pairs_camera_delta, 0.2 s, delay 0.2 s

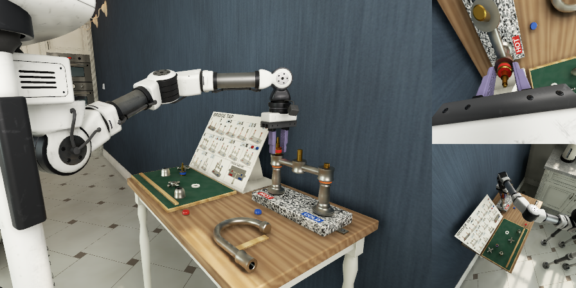R 202 17 848, 1 98 20, -88 10 -46, 35. Base. Camera 372, -1 -98 -20

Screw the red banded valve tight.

position x=+0 y=-1 z=+0 rotation rx=-0.3 ry=-41.7 rz=-8.3 | base forward=+0 left=+0 turn_left=+0.0
